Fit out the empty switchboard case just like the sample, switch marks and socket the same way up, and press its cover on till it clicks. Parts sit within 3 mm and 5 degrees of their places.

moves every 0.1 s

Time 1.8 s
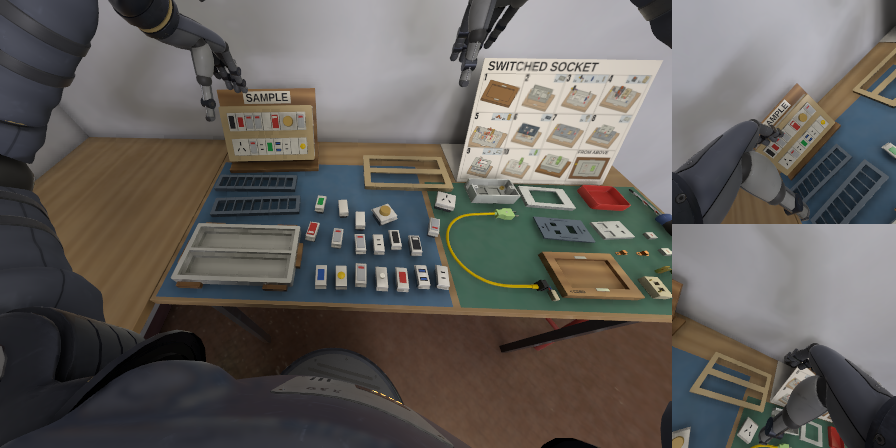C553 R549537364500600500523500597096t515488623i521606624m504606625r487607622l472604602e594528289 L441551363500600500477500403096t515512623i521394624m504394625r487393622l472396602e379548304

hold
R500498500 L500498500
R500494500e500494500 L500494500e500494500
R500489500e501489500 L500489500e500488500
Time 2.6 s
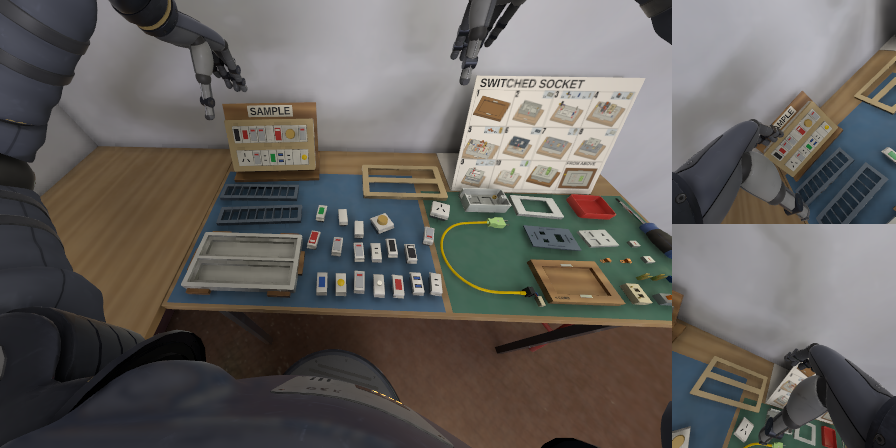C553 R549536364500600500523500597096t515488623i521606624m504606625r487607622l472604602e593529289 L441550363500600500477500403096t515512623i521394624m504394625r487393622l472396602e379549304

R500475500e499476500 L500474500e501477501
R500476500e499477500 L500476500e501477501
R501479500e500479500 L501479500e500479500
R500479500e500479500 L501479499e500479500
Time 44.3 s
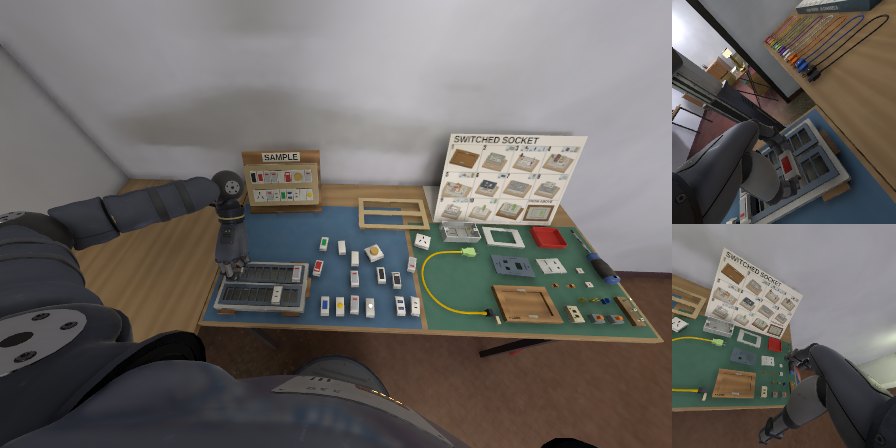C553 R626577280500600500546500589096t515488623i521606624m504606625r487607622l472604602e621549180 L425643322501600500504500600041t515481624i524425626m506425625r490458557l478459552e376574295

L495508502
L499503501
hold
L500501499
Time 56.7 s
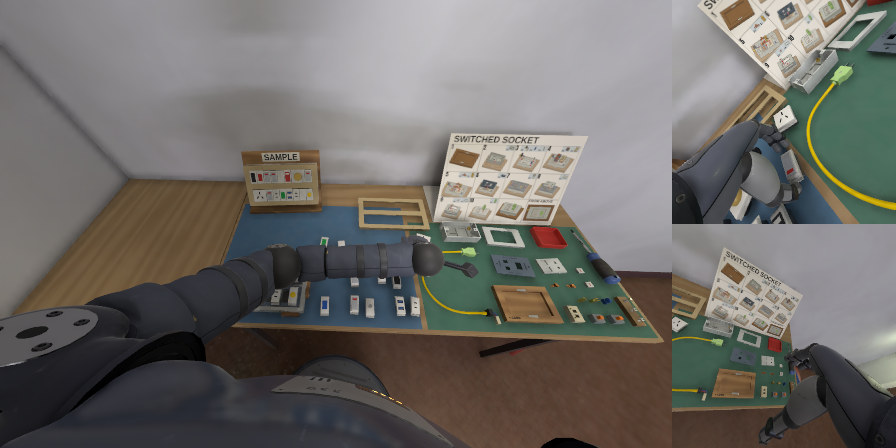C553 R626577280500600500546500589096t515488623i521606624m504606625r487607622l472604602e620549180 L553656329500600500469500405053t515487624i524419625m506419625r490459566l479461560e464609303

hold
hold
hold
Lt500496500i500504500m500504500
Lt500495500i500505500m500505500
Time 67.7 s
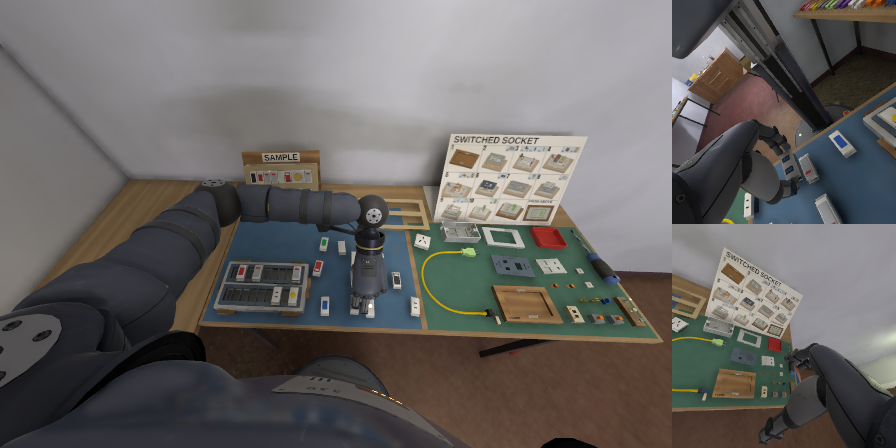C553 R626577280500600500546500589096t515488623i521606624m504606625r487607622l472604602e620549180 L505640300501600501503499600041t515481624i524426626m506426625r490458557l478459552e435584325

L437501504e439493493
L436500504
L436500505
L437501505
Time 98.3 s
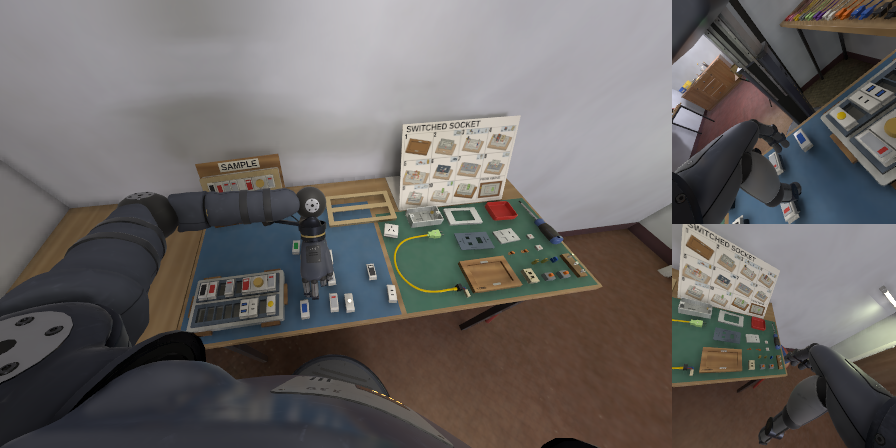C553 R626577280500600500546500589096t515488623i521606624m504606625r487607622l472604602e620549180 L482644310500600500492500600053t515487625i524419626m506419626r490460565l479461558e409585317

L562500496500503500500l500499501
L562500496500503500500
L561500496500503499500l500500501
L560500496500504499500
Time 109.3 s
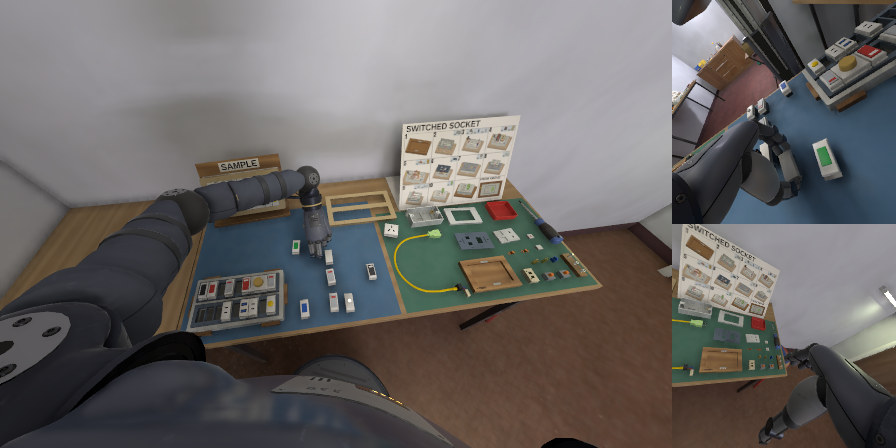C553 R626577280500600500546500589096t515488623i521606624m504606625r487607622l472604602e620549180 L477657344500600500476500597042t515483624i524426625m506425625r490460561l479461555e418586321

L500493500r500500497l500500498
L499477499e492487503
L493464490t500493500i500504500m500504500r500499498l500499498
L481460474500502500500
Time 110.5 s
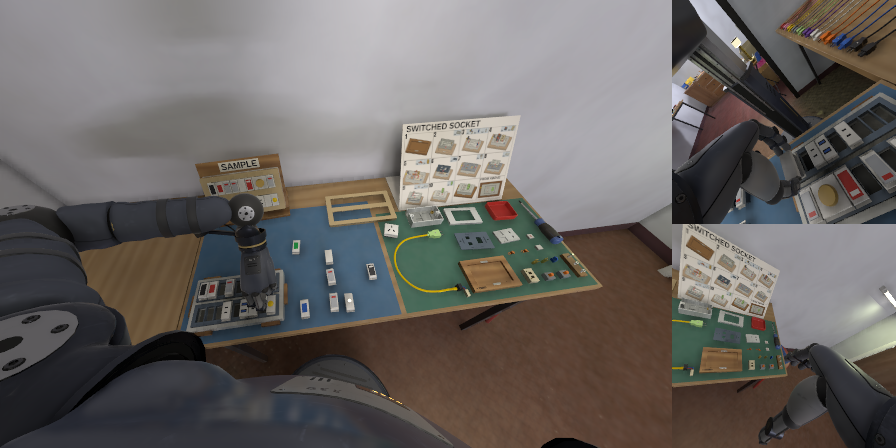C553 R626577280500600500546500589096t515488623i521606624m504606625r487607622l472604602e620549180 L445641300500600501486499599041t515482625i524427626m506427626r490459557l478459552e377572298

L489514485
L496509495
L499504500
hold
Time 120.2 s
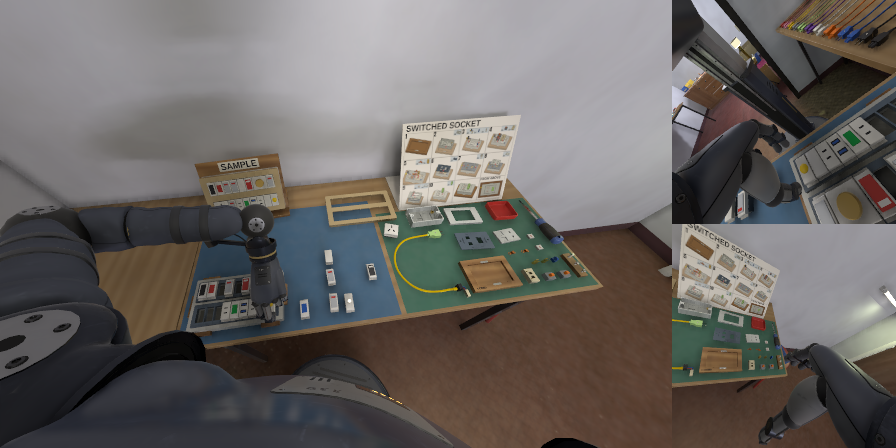C553 R626577280500600500546500589096t515488623i521606624m504606625r487607622l472604602e620549180 L455644297501600500487500599054t515488625i524419626m507419626r490460563l479461558e383577302

L559500504500501500500r500500502
L558500504500501500500r500500502
L555500505500501500500r500500502e551513526
L551500505500501500500
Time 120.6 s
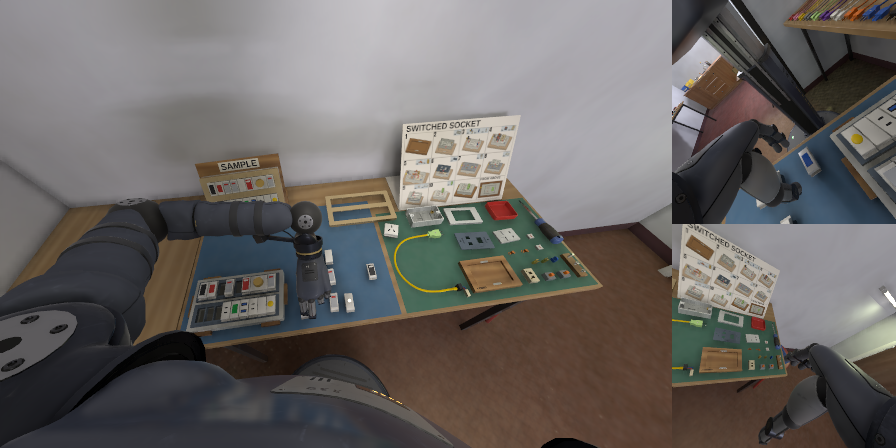C553 R626577280500600500546500589096t515488623i521606624m504606625r487607622l472604602e620549180 L480644299500600500489500599054t515488625i524419626m507419626r490460565l479461560e404585315

L540503503
L528505502
L513504501501500500500
hold
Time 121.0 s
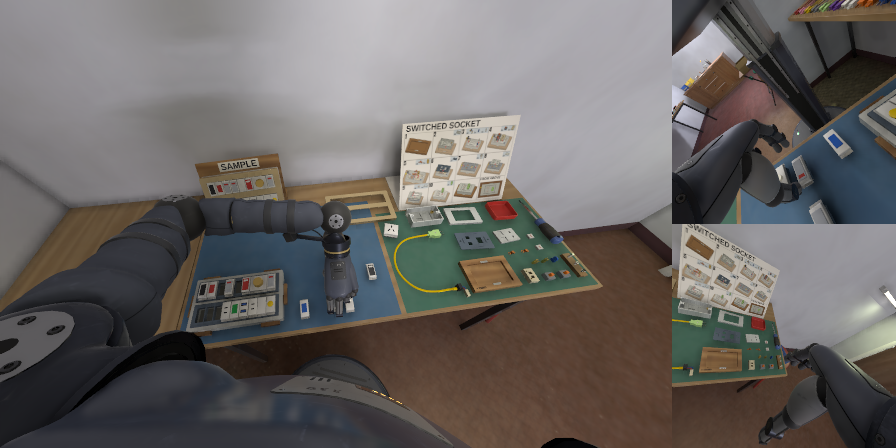C553 R626577280500600500546500589096t515488623i521606624m504606625r487607622l472604602e620549180 L493646300500600500490500599054t515488625i524419626m507419626r490460566l479461560e417588319

L499500500
L500500500
L500502500
L500514500
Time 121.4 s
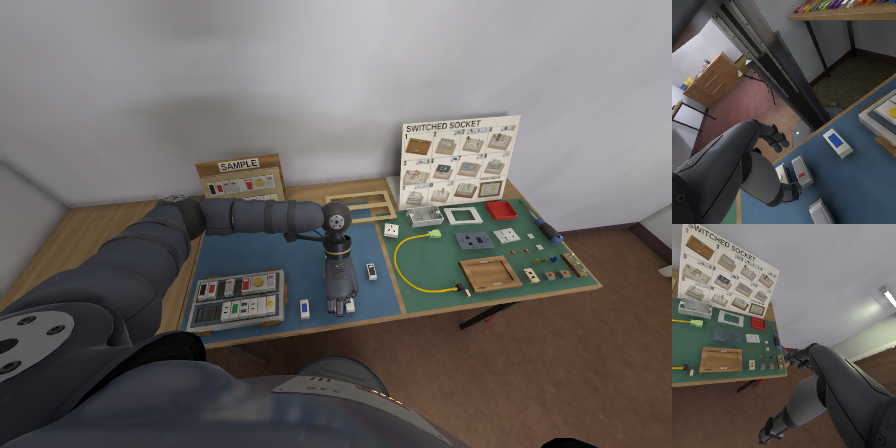C553 R626577280500600500546500589096t515488623i521606624m504606625r487607622l472604602e620549180 L493646300500600500490500599054t515488625i524419626m507419626r490460566l479461560e417589319

L499525500
L499527500
L500521500
L500512500
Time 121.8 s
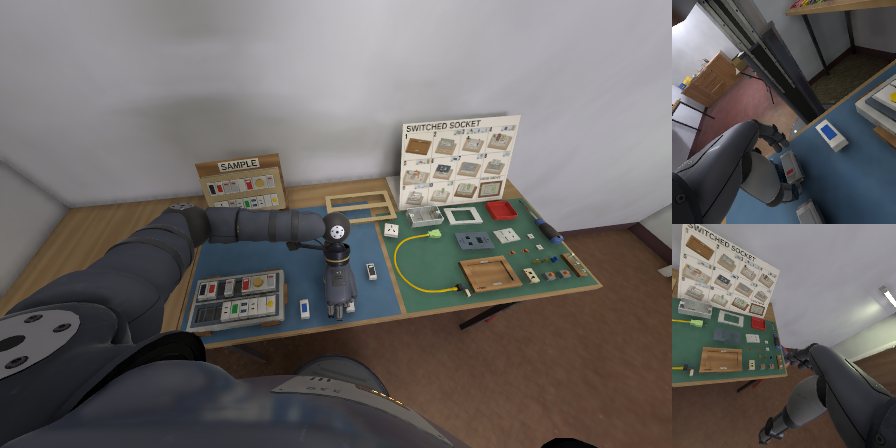C553 R626577280500600500546500589096t515488623i521606624m504606625r487607622l472604602e620549180 L493655300500600500489500599054t515488625i524419626m507419626r490460566l479461560e418593317

hold
hold
hold
Lt500495500i500505500m500506500
hold
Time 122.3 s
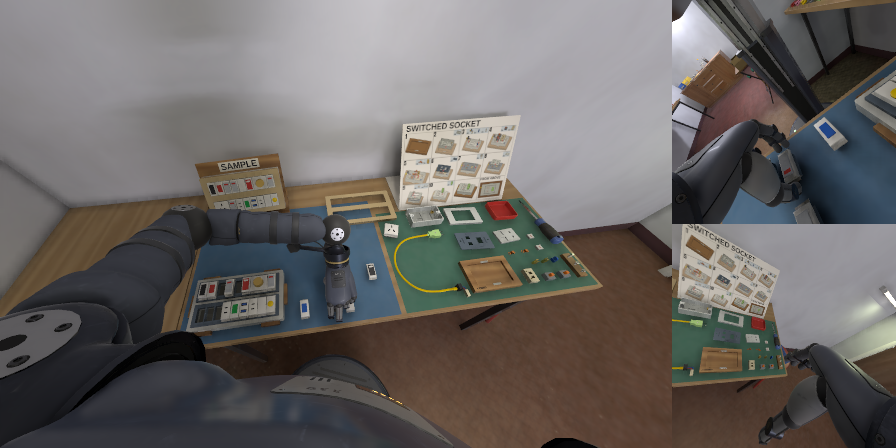C553 R626577280500600500546500589096t515488623i521606624m504606625r487607622l472604602e620549180 L493657300500600500490500599052t515487625i524420626m507420626r490460566l479461560e418593316

Lt500495500i500505500m500506500
Lt500498500i500501500m500501500
Lt500494499i499502499m500503498r500500499l500500499
Lt500492499i499503500r500500497l500500497
Lt500491499i500504500m500504499l501500497
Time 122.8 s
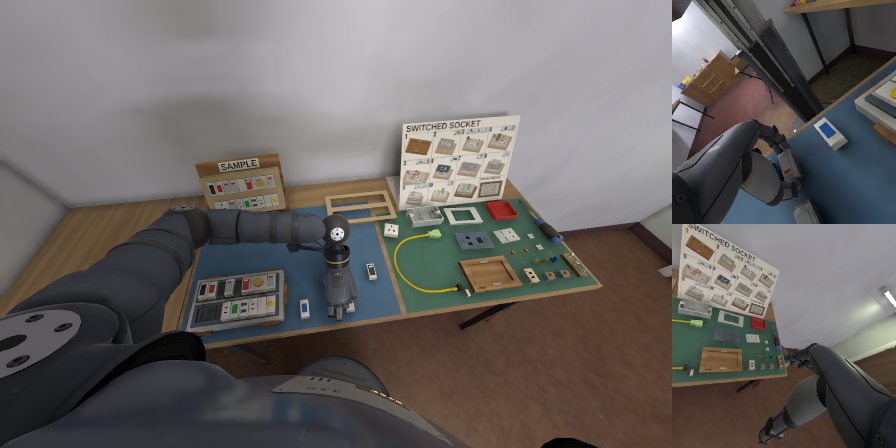C553 R626577280500600500546500589096t515488623i521606624m504606625r487607622l472604602e620549180 L493657300500600500490500599046t515484624i523423626m507424625r490460564l479461558e418593316

Lr500500497
Li500505499m500504500r500500497l501499497
hold
L500493500r500500497l500500498
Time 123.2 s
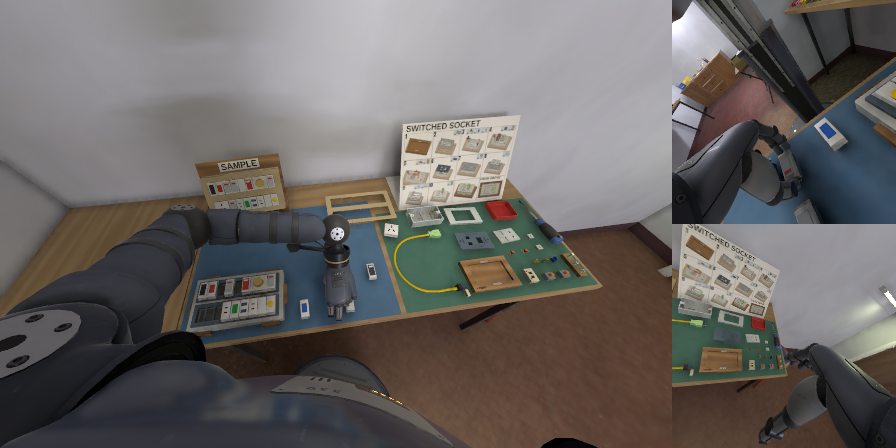C553 R626577280500600500546500589096t515488623i521606624m504606625r487607622l472604602e620549180 L493656300500600500489500599043t515483624i524425625m507425625r490460561l479460555e418593317

L500479500r500499498l500499498
L490467499t501493499i500504500m499504499r500499498e487483505
L473461497e470477500
L456468496r499499499l500499499e455478491
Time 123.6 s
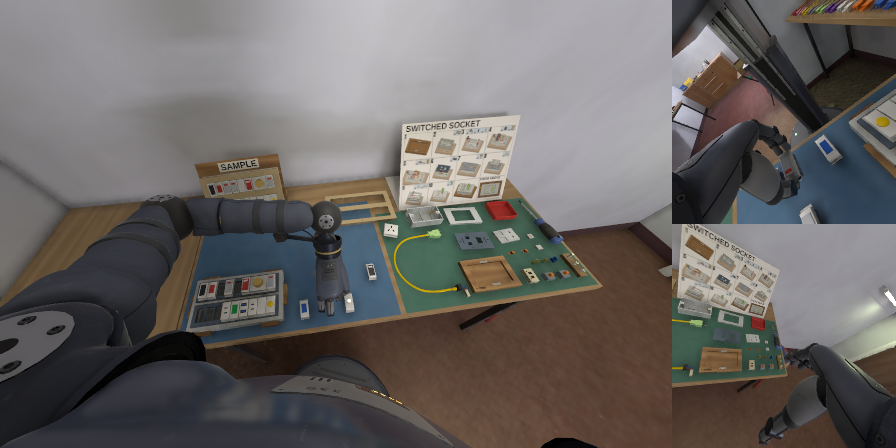C553 R626577280500600500546500589096t515488623i521606624m504606625r487607622l472604602e620549180 L485643299500600501490499599041t515482624i524426626m506426625r490459558l479459553e411587317

L444481495499499500500t500493499e446480481
L438493494e443481473
L436498494e445479468
L437500494
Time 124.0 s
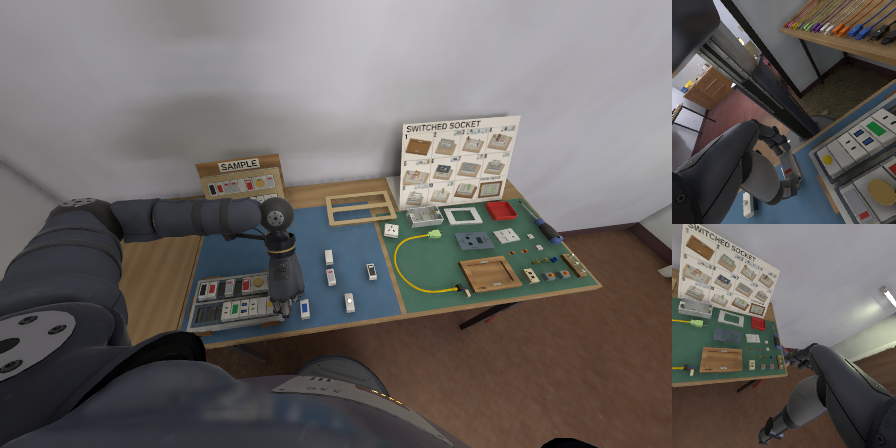C553 R626577280500600500546500589096t515488623i521606624m504606625r487607622l472604602e620549180 L459640297501600500489500599041t515482624i524426626m506426625r490458558l478458552e388578307

L438500494500499500500
L438500494
L437500494500499501500
L439501494
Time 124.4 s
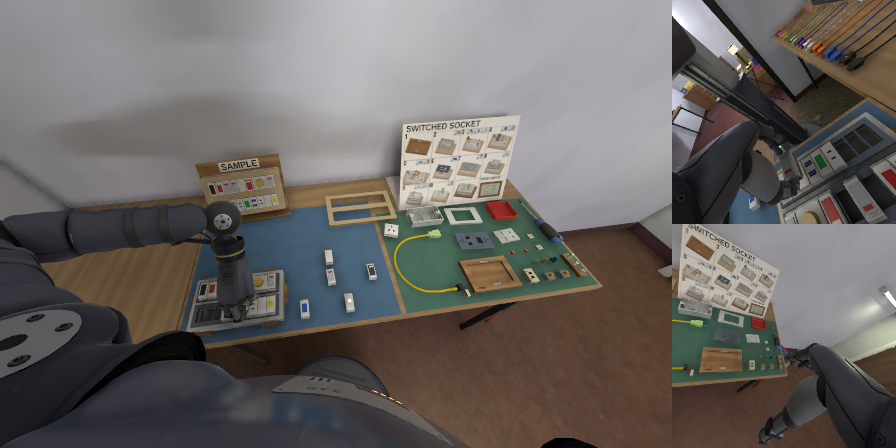C553 R626577280500600500546500589096t515488623i521606624m504606625r487607622l472604602e620549180 L433640294501600500487500599041t515482624i524426626m506426625r490458558l478458552e370567289

L442502495
L453506496
L469512497
L484514499
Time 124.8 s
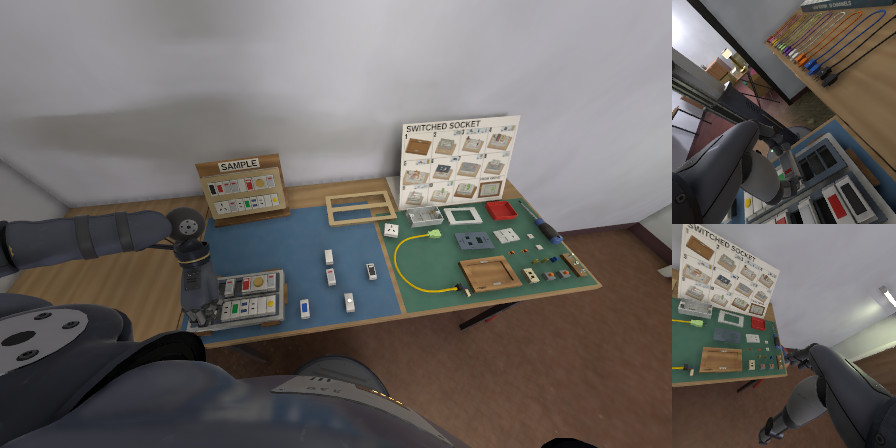C553 R626577280500600500546500589096t515488623i521606624m504606625r487607622l472604602e620549180 L415643293500600500487500599041t515482624i524426626m506426625r490458558l478458552e363558276

L494509500
L499503501500499500500
L501501500
hold
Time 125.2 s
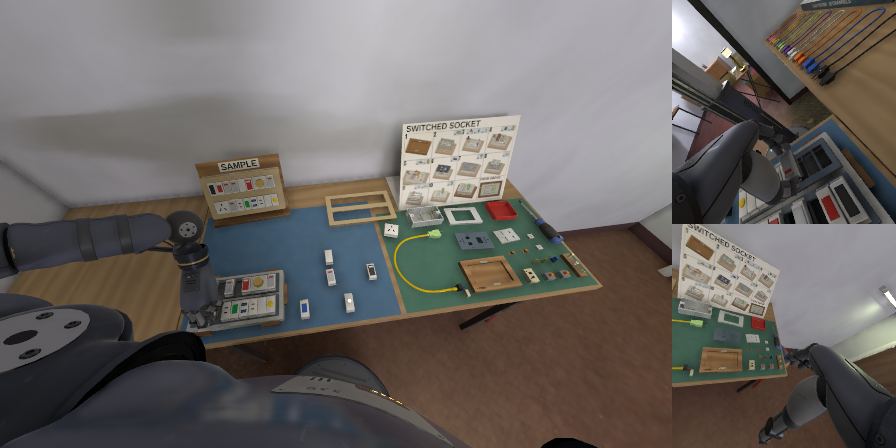C553 R626577280500600500546500589096t515488623i521606624m504606625r487607622l472604602e620549180 L414645293501600500486500599041t515482624i524426626m506426625r490458558l478458552e362558276

hold
hold
L500504501499501500500
L501509500498501499500
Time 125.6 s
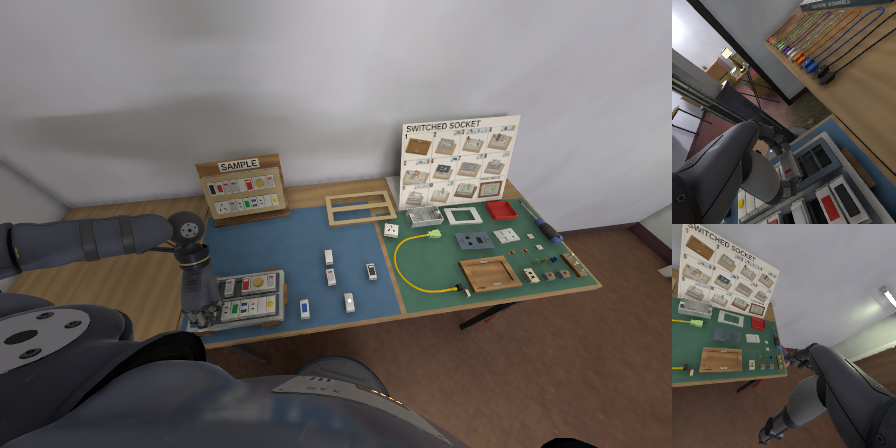C553 R626577280500600500546500589096t515488623i521606624m504606625r487607622l472604602e620549180 L415646293501600499487501599041t515482624i524426626m506426625r490458558l478458552e363559276

L501511500
L500510500
L499510500
L499511499
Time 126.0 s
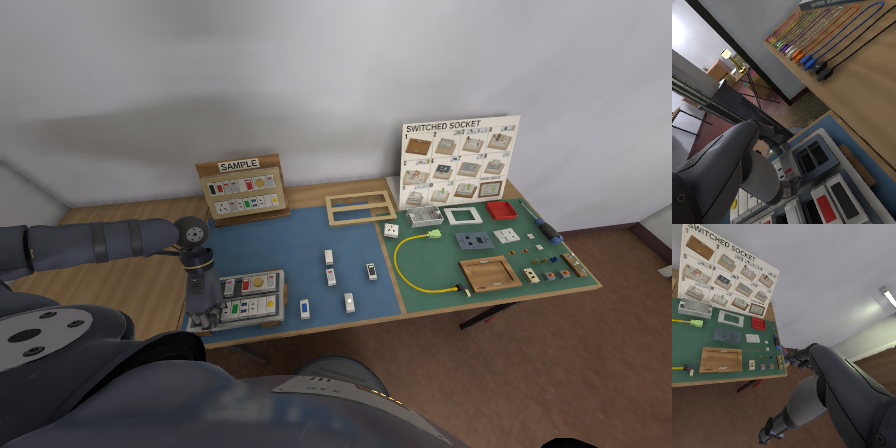C553 R626577280500600500546500589096t515488623i521606624m504606625r487607622l472604602e620549180 L415651293501600498487502599041t515482624i524426626m506426625r490458558l478458552e364561278

L500507499
L501502500
hold
hold
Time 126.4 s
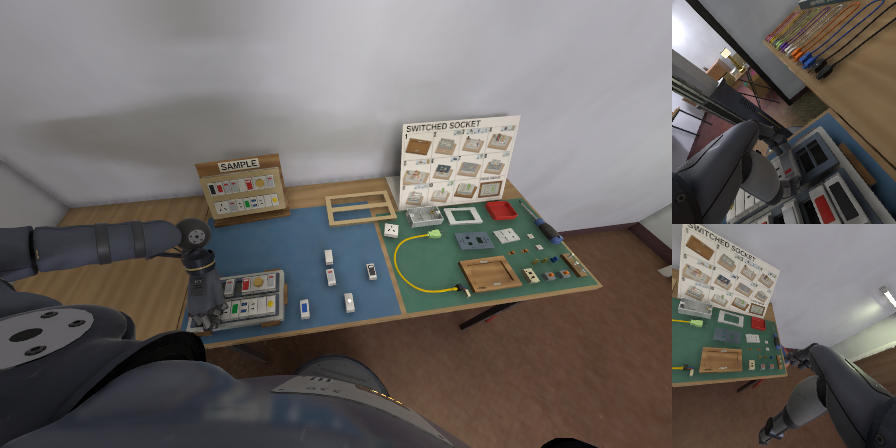C553 R626577280500600500546500589096t515488623i521606624m504606625r487607622l472604602e620549180 L415652293501600498487502599041t515482624i524426626m506426625r490458558l478458552e364562278

L500504500t500495500m500503500r500499499
L500507500t500498500i500501500m500501500r500499500
L500505500499500500500t500501500i500499500m500499500r500501500
L500499500t500502500i500497500m500497500r500501500
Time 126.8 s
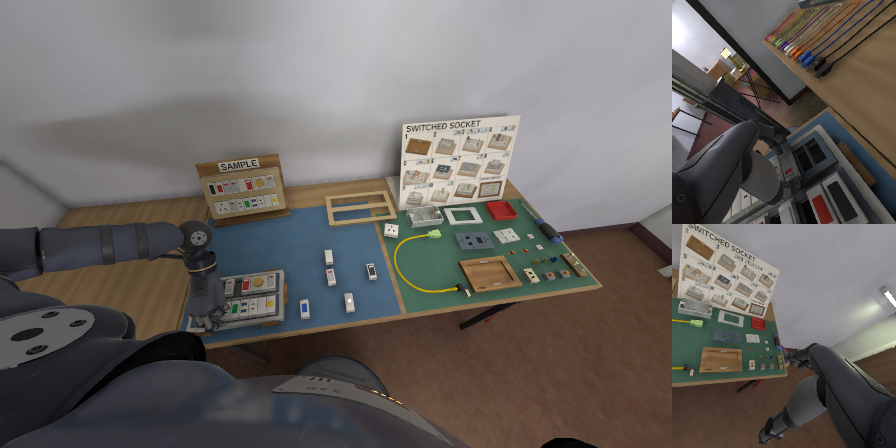C553 R626577280500600500546500589096t515488623i521606624m504606625r487607622l472604602e620549180 L415654293501600497487503599043t515483624i524425626m506425625r490459558l478458552e364563279

L501487500501500500500t500503500i500496500m500496500
L506476501503500500500t500504500i500496500m500495500
L524476508i500496500r500500502l500501502
L543483515501499500500l501503503e514514527
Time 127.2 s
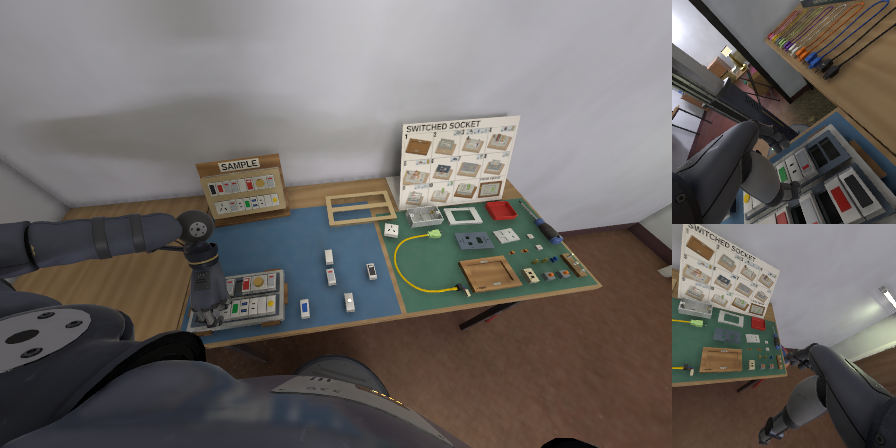C553 R626577280500600500546500589096t515488623i521606624m504606625r487607622l472604602e620549180 L419646295501600500487500599051t515486624i524421626m506420625r490459558l478459553e364561279

L554492519500498501500m500499500r500501506l501502504
L556498521l501502503
L556500520499499500500r500500504l500500502
L556500519r500500502l500500502
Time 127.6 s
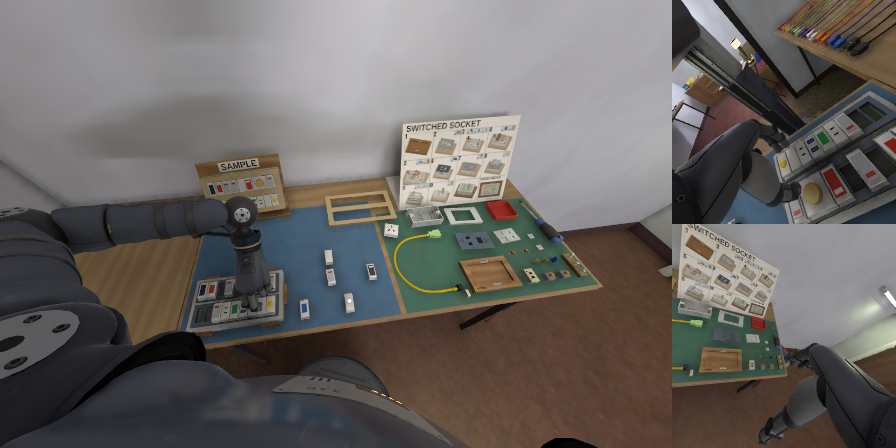C553 R626577280500600500546500589096t515488623i521606624m504606625r487607622l472604602e620549180 L445644303500600500485501599053t515487624i524420626m506419625r490460564l479461557e376572296

L557500519500498500500r500500502
L557500519l500500502
L557500520501498500500e545514532
L556500519e547511529
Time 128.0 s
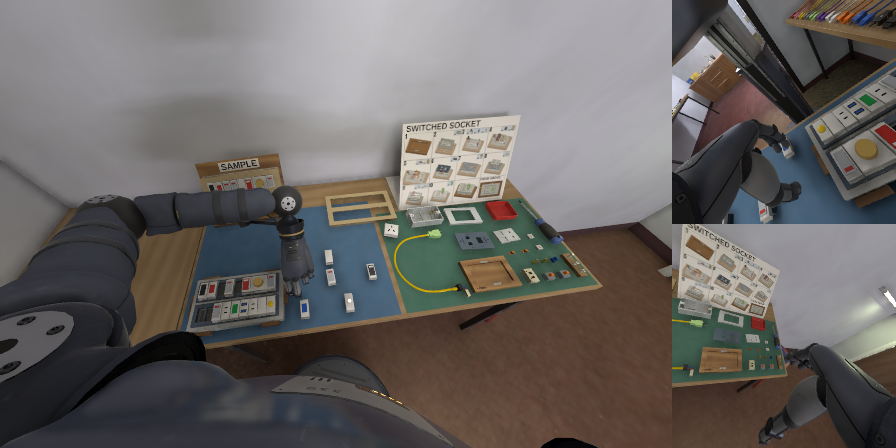C553 R626577280500600500546500589096t515488623i521606624m504606625r487607622l472604602e620549180 L470644312500600500482500598053t515487624i524420626m506419625r490460566l478461559e394580311

L553500518e548509525
L548500516500499499500
L538503513
L527506509500499500500
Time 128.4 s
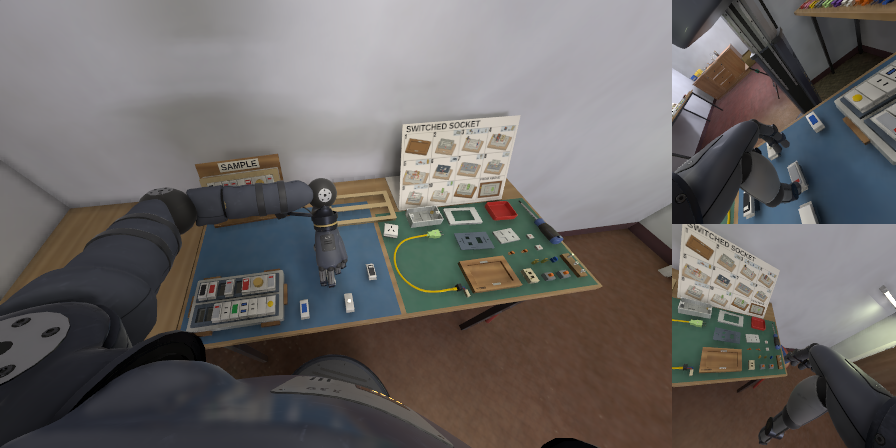C553 R626577280500600500546500589096t515488623i521606624m504606625r487607622l472604602e620549180 L488645318500600499481501598053t515487624i524420626m506419625r490460566l478461559e413584319

L514504505
hold
L499500500501500499500
hold
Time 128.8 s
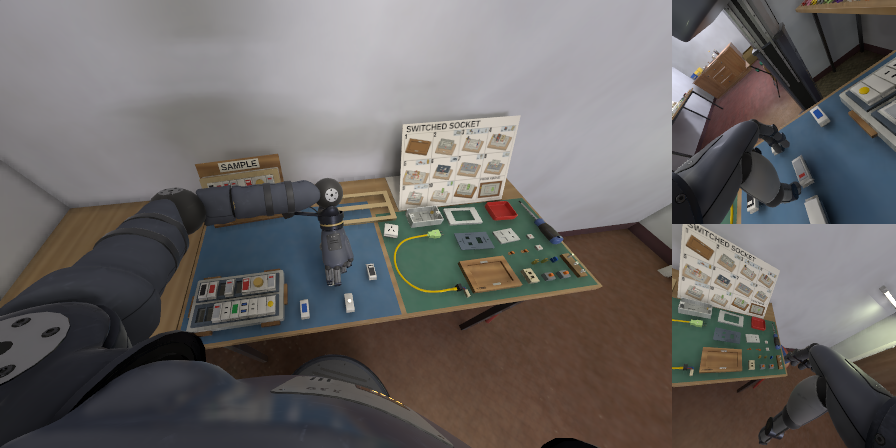C553 R626577280500600500546500589096t515488623i521606624m504606625r487607622l472604602e620549180 L491646319500600500481500598053t515487624i524420626m506419625r490460566l478461559e417585320

L499502500
L500513501500499500500
L499525500500498500500
L499527499500498500500
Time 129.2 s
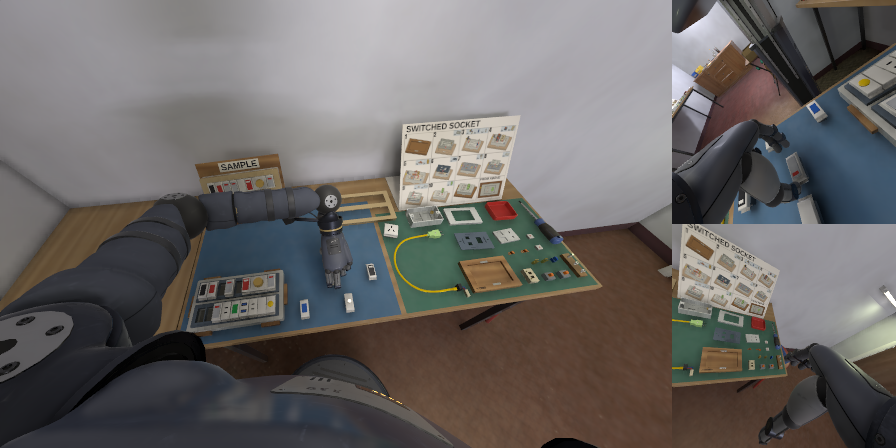C553 R626577280500600500546500589096t515488623i521606624m504606625r487607622l472604602e620549180 L490651319500600500480500598053t515487624i524420626m506419625r490460566l478461559e417588319

L499522500
L500512500
L500504500
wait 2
Lt500495500i500505500m500505500
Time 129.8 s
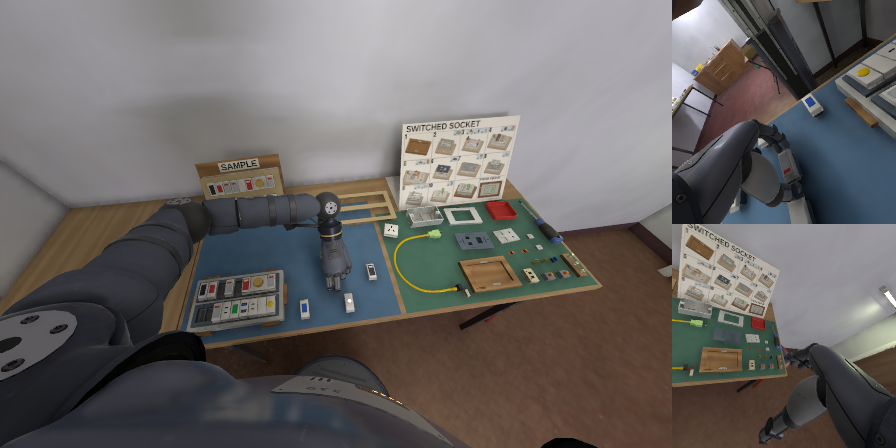C553 R626577280500600500546500589096t515488623i521606624m504606625r487607622l472604602e620549180 L490657319500600500479500598053t515487624i524420626m506419625r490460566l478461559e418590318

hold
Lt500495500i500505500m500505500
Lt500498500i499501500m500501500
Lt500493499i499503499m500502499r500500498l501499498
Lt501492499m500503499r500500497
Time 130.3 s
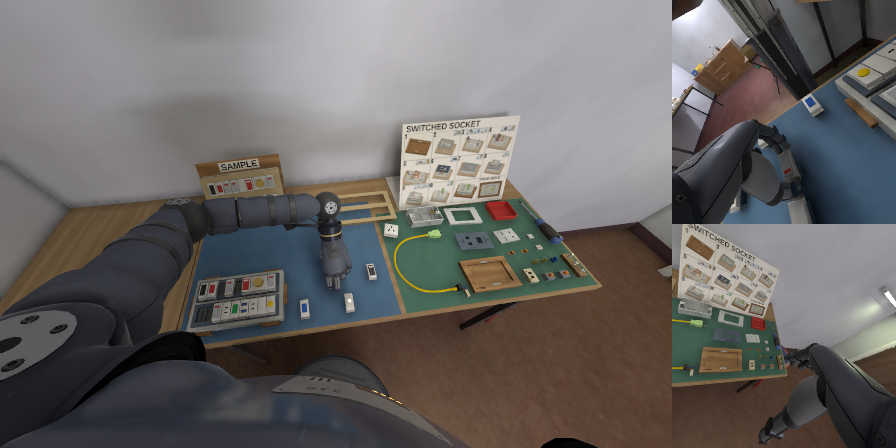C553 R626577280500600500546500589096t515488623i521606624m504606625r487607622l472604602e620549180 L490657319500600500479500598046t515484624i524423625m506423625r490460565l479461558e418590318

Lt501492499i500504499m500504499r500500497l501499497
Lr500500497
Lt500493499i500504500m500504499r500500497l500500498
Lt500493499r500500497l500500498
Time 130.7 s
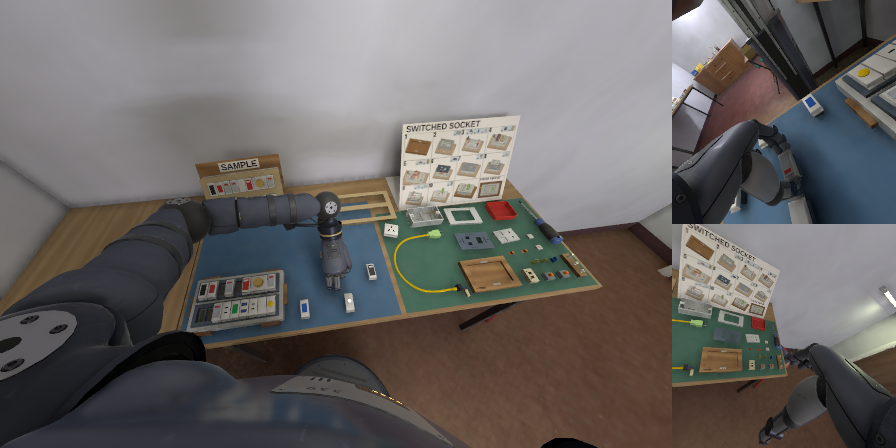C553 R626577280500600500546500589096t515488623i521606624m504606625r487607622l472604602e620549180 L490657319500600500479500598044t515483624i524424625m506424625r490460561l479460555e418590318

L500493500t500493499m500504499r500500497l500500498
L499479500e495488505
L490467499t501494500i500504500m500503500r500499498l500499498
L473461497500501500500
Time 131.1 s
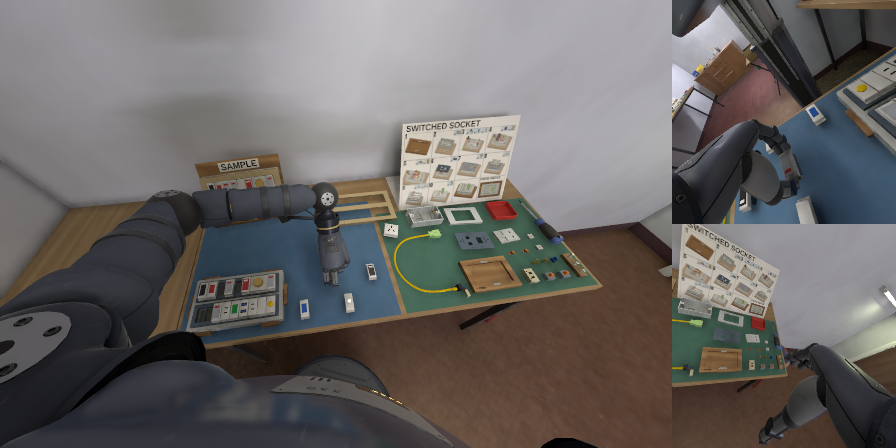C553 R626577280500600500546500589096t515488623i521606624m504606625r487607622l472604602e620549180 L487647318500600500479500598041t515481624i524426626m506425625r490459558l478459553e415586319

L456468494
L444481492500502500500t500492499i499505499m500504499r500498499
L438493492
L437498492499502500500
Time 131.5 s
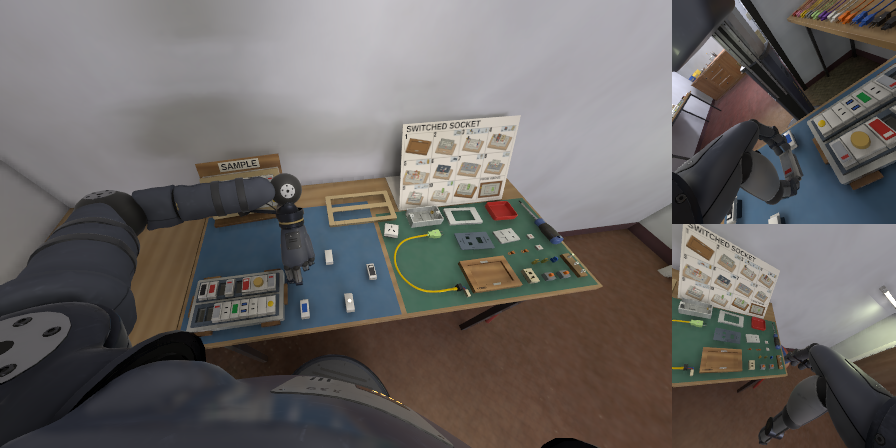C553 R626577280500600500546500589096t515488623i521606624m504606625r487607622l472604602e620549180 L467640316500600501481499598041t515481624i524426625m506425625r490458557l478459552e395579312

L437500492e455480469
L437500492500502501500
L437500492500502501500
L437500492499502500500
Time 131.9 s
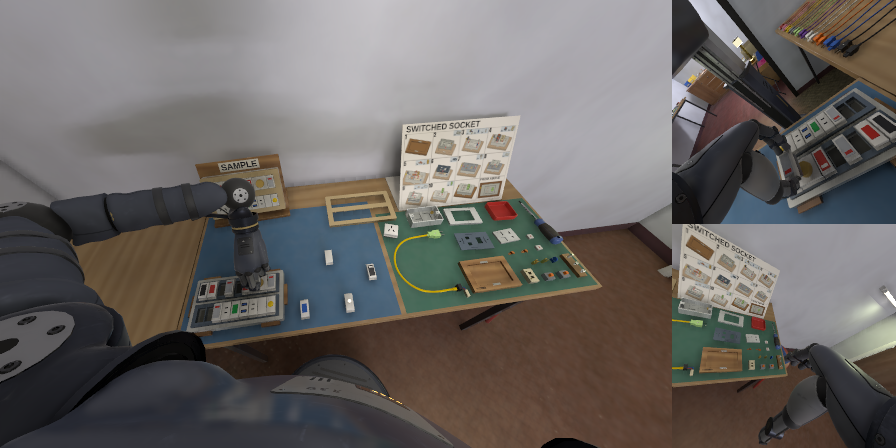C553 R626577280500600500546500589096t515488623i521606624m504606625r487607622l472604602e620549180 L440640313500600501484499599041t515481624i523426625m506425625r490457557l478459552e377571298

L439501493499502500500
L443502493
L454506494500501501500
L469512496
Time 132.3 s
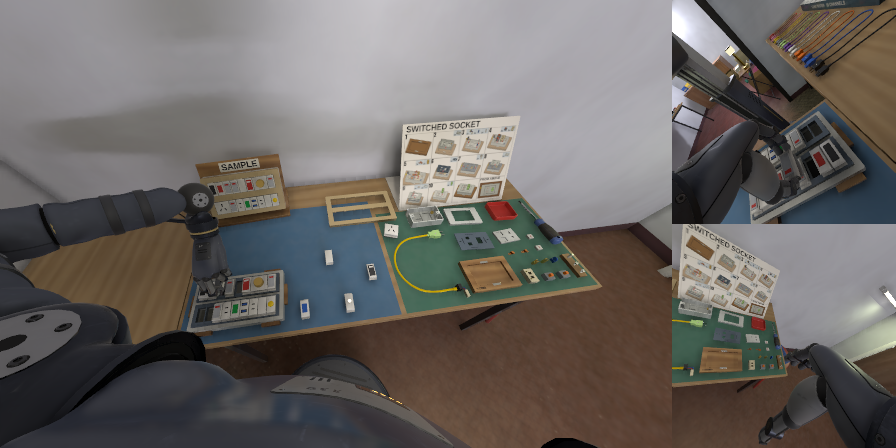C553 R626577280500600500546500589096t515488623i521606624m504606625r487607622l472604602e620549180 L416641310501600500486500599041t515481624i523426625m506425625r490457557l478459552e367563284

L484513498500501501500
L494508500
L499504501
hold
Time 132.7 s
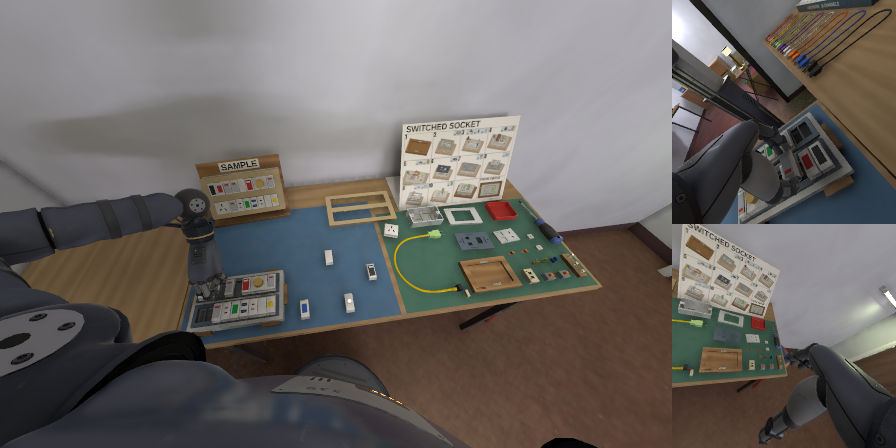C553 R626577280500600500546500589096t515488623i521606624m504606625r487607622l472604602e620549180 L412645309500600500486500599041t515481624i523426625m506425625r490457557l478459552e366563283

hold
hold
L502505499499499498500
L503510498498497496500
L502511498
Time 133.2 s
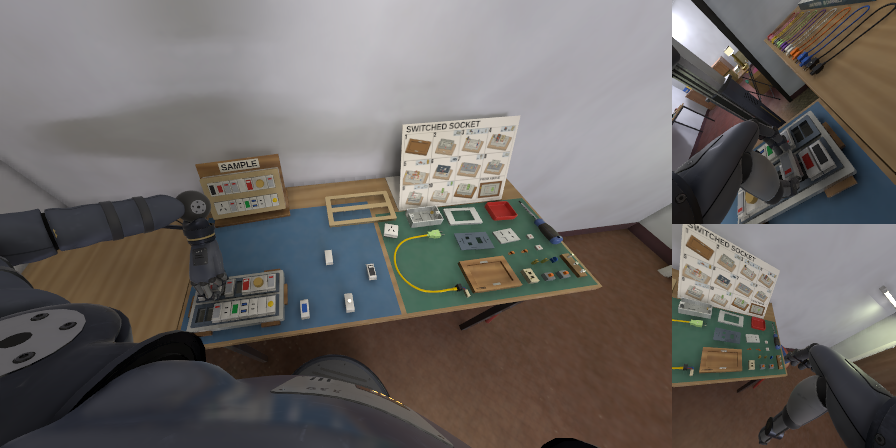C553 R626577280500600500546500589096t515488623i521606624m504606625r487607622l472604602e620549180 L413647309503600498484502599041t515481624i523426625m506425625r490457557l478459552e366564283

L501510499
L500510500500500499500
L500511500
hold
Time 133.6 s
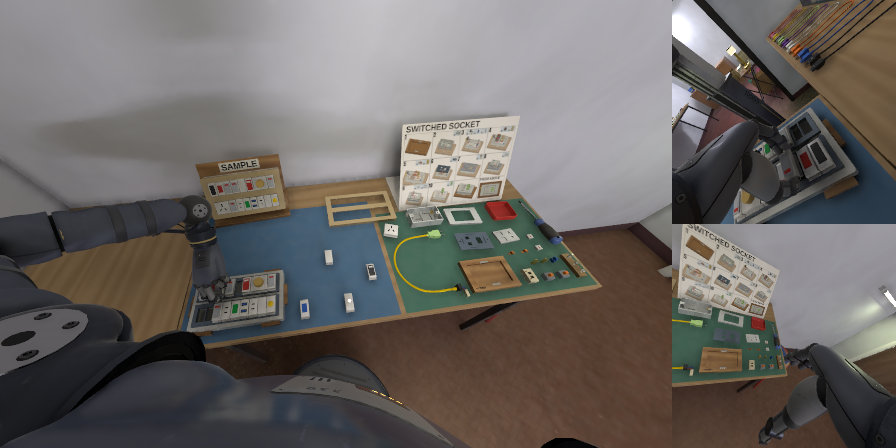C553 R626577280500600500546500589096t515488623i521606624m504606625r487607622l472604602e620549180 L413650309504600498484503599040t514481624i523427625m506426624r490457557l478459552e366565284

L499509501
hold
hold
L500504501
